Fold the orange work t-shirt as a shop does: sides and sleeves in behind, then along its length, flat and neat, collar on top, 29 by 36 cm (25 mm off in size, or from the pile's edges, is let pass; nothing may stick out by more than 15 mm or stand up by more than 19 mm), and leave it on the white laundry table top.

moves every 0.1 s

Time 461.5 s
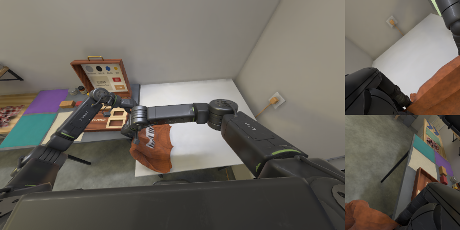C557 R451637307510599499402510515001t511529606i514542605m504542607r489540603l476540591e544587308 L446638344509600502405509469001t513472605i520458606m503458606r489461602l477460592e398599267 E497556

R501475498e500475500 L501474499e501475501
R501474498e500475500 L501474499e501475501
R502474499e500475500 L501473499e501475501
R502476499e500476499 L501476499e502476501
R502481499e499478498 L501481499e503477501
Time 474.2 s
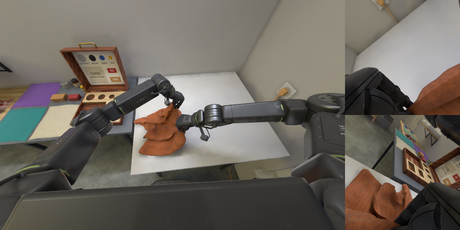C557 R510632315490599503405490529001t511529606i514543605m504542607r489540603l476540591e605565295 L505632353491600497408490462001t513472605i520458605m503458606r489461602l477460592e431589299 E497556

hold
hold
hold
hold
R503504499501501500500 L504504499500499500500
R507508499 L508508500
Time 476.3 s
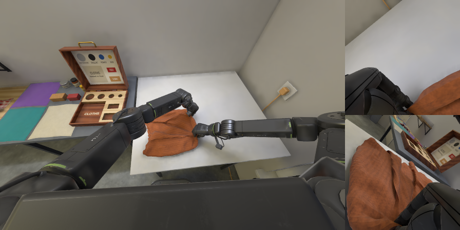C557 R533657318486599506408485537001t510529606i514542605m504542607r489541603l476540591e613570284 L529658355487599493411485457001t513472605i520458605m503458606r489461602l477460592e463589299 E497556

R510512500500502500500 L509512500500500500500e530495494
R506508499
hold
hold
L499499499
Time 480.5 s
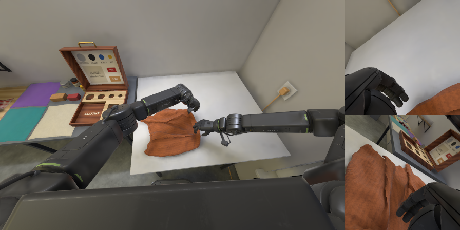C557 R536646318490599504408490539026t513520605i517559606m503559605r490559602l476560592e616560284 L529646355491599495413490453027t512480604i517441605m504441606r490441603l477439592e454588301 E497556

R500492497e500493501 L478484496501496498500e481527486
R501493497499500499500e501494500 L471483495501496498500e477527484
R501493497e501495499 L463484494502496498500e472525483
R501494497499501498500e501496499 L458484493502496498500e468522482
R500494496e501496499 L453485492502496498500e464518482
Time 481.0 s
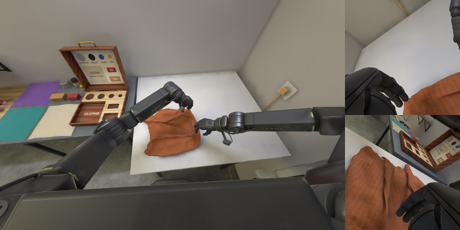C557 R537643317492600503408491539026t513520605i517559606m503559605r490559602l476560592e616557283 L517639353494600497415494447027t512480604i517441605m504441606r490441603l477439592e443599294 E497556

R500494496 L450486492501496498500e461514482
R500494495500501499500 L447488492501496498500
R501495496500501498500 L447490491501496498500
R501495495 L448493492501496498500
R501496495 L450495492501496498500
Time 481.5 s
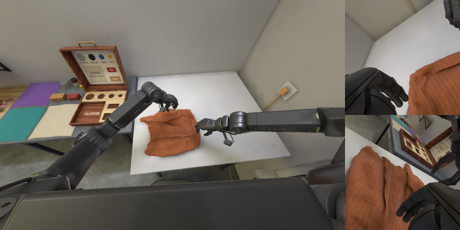C557 R538641316494600503409494541026t513520605i517559606m503559605r490559602l476560592e618556281 L495634349498600499419498442027t512480604i517441605m504441606r490441603l477439592e425604286 E497556

R501496495499500499500 L452497493501496498500
R501496495499501499500 L455498494500496499500
R501496495499501498500 L457500495500496500500
R501497495 L458500496499496500500
R501497495 L459501496500497500500
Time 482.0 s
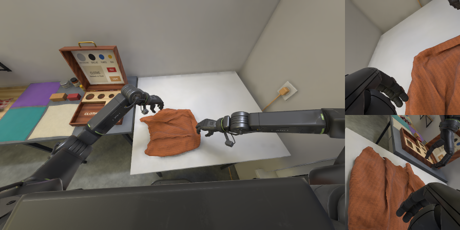C557 R539640314496600502409496541026t513520605i517559606m503559605r490559602l476560592e619556280 L476633347500600500422500437027t512480604i517441605m504441606r490441603l477439592e411604277 E497556

R502497495500501499500 L460501496500497500500
R501498495 L462502496500497500500
R501498495499501499500 L463502496500496500500
R501498495499500499500 L464503497500496500500
R501498495 L465504498500497500500
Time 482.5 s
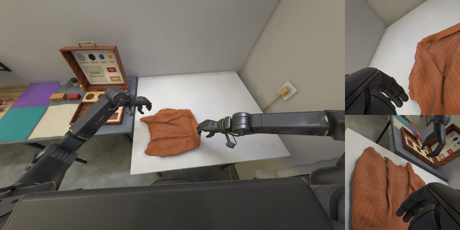C557 R540639313497600501409497542026t513520605i517559606m503559605r490559602l476560592e620555278 L460634346500600500426500433027t512480604i517441605m504441606r490441603l477439592e401601270 E497556

R501499495500500498500 L468505498500497500500
R501499495 L470505498500497501500e485492490
R501499495500501499500 L472505498500497501500
R501499495 L474505498
R501500495 L476505499500498500500
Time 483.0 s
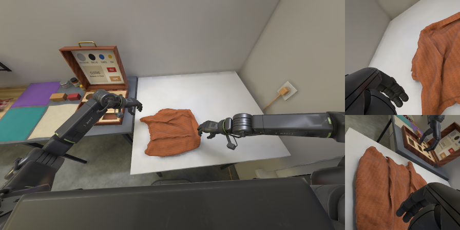C557 R541639311499600501410499543026t513520605i517559606m503559605r490559602l476560592e621556277 L447637345499600500429500430027t512480604i517441605m504441606r490441603l477439592e395599265 E497556

R500500496499500499500 L478504499500498500500
L485503499
hold
R500499499
hold
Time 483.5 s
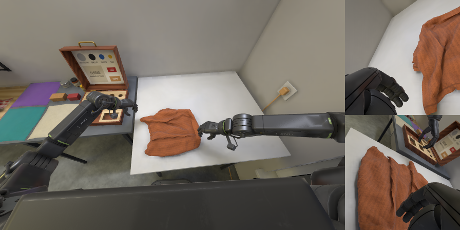C557 R541639310500600500410500543026t513520605i517559606m503559605r490559602l476560592e621556277 L441638345500600500430500429027t512480604i517441605m504441606r490441603l477439592e393597262 E497556

L500499499
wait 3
R500500499 L501500499
R501500499 L501500500
hold
hold
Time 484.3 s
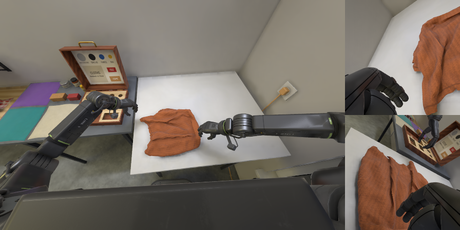C557 R541639310500600500410500543026t513520605i517559606m503559605r490559602l476560592e621555277 L441638345499600500430500429027t512480604i517441605m504441606r490441603l477439592e393598263 E497556

hold
R492499498t500499500l500501500 L501501499500499500500t500501500i500499500m500499499r500498499l500498500
R483499496500499500500t500494500i500506500m500506500r500506501l500506500 L502502500t500507500i500493500m500493499r500492499l500493500
R474500495500498500500 L503504500500498500500t500509500i500492500m500491500r500491500l500492500
R469501494500497499500 L503505501500498500500l500493500
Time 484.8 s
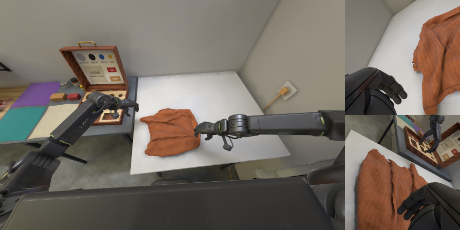C557 R535639309500600500409500542036t513515605i518564606m503564605r490564603l476565592e619557280 L442639346499600500431500428040t512487604i517434605m504434605r490434602l477432592e394598263 E497556

R465501493500496499500 L503506501500497500500
R462500492500496499500 L504506501500497500500
R459501492500496500500 L504506501500497500500
R457501492500496500500e469514533 L505506501500497500500
R455502492500496500500 L505507502500497500500
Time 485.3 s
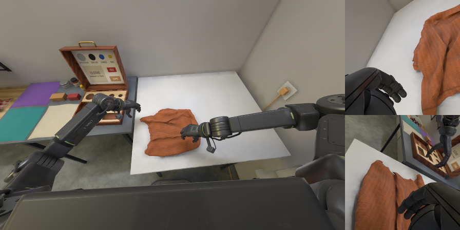C557 R519640306502600499407502536038t513514605i518565606m503565605r490565603l476566592e609563292 L444642347499600500434499425044t512489604i517433605m504432605r490432602l477430592e395600263 E497556

R454502491500495499500 L505507502500497500500
R453503491500495499500 L505508501500497500500
R453503491500495500500 L505508501501496500500
R454505491500495500500 L506508501501496500500
R455506491500495500500 L506508502500496500500e510509500
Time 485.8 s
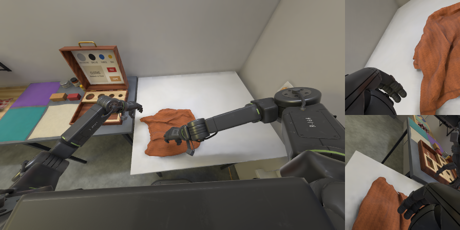C557 R499641302503600499404503529038t513514605i518565606m503565605r490565603l476566592e591570305 L446646348500600500438500421044t512489604i517433605m504432605r490432602l477430592e398602263 E497556

R456507491500495499500 L506508502500497500500e512511500
R457509492500495499500 L506508502500497500500e513512499
R459510492500495499500 L505507502501497500500e513512499
R460512493500495500500 L506507501500497500500e513512499
R463512493500495500500 L505506501500497500500e513511499
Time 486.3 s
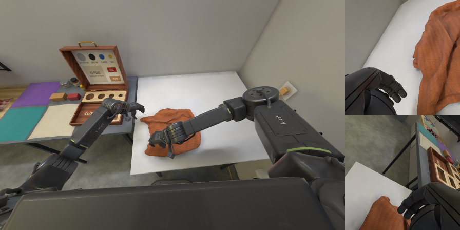C557 R480646299505600499403505522038t513514605i518565606m503565605r490565603l476566592e572576311 L448649349500600500442500419044t512489604i517433605m504432605r490432602l477430592e403607263 E497556

R466512494501495500500 L505506501500497500500e513510499
R470512494500496500500 L505506501500497500500e513510499
R473512494500496500500 L505505501500497500500e513509499
R476511495500497500500 L504504501e512509499
R480509496501497500500 L503503500501498500500e511508499
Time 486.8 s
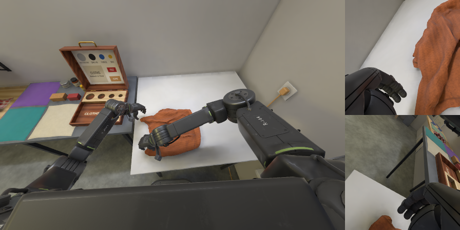C557 R468651297506600499401506516038t513514605i518565606m503565605r490565603l476566592e557580312 L450652350500600499445500416044t512489604i517433605m504432605r490432602l477430592e409611262 E497556

R488506497
R495502498
R499500499500500500500
R501499499
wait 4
R502499499 L502499499
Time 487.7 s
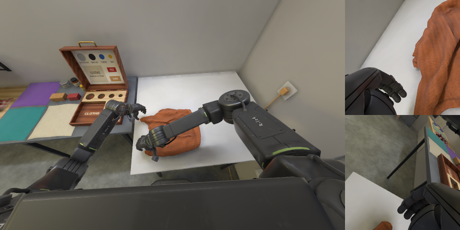C557 R466652296506600499401506515038t513514605i518565606m503565605r490565603l476566592e554581312 L450652350500600500446500416044t512489604i517433605m504432605r490432602l477430592e410612262 E497556

hold
hold
hold
hold
R501503499t500499500l500501500 L501503500t501502500i500497500m500498500r500498500l500498500
R500507499 L501507500
